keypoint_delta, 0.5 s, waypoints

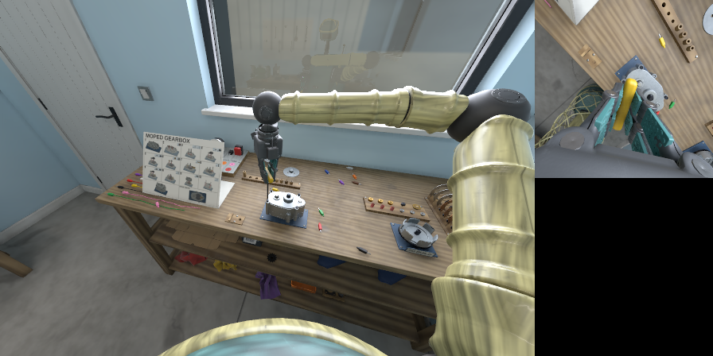R 1 385 506, 0 100 1, 95 0 32, 14. Base. Camera 619, 0 62 78, 100 0 0

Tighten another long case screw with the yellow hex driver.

R499506500519500496480500504 B500500500
